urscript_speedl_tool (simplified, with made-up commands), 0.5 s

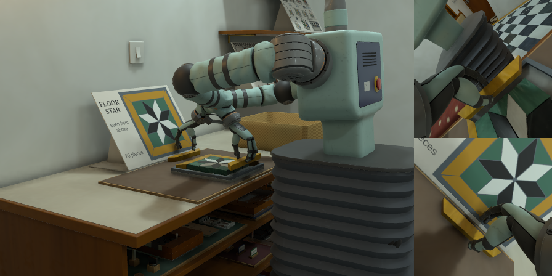R -78 372 1852, 1 100 0, -84 1 55, 52, tips 12 7 105, 20 71 106, 6 71 105. L 118 355 1586, 0 100 0, -84 1 55, 20, tips 13 -23 104, 20 -56 105, 5 -56 105. Base. Camera 423, 0 18 98, 100 0 0

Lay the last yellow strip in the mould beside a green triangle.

right: speedl(in_tool([0.001, 0.001, 0.010, 0.00, 0.00, 0.00]), a=5)
right: rq_move(145)
right: set_thumb([0.001, 0.018, 0.000])
right: set_index([0.000, -0.018, 0.000])
right: set_middle([0.000, -0.019, 0.000])
left: speedl(in_tool([0.002, 0.001, 0.017, 0.00, 0.00, -0.01]), a=5)
left: rq_move(238)
left: set_thumb([0.000, 0.000, 0.000])
left: set_index([0.000, 0.000, 0.000])
left: set_middle([0.000, 0.000, 0.000])
set_base([0.000, 0.000, 0.000])
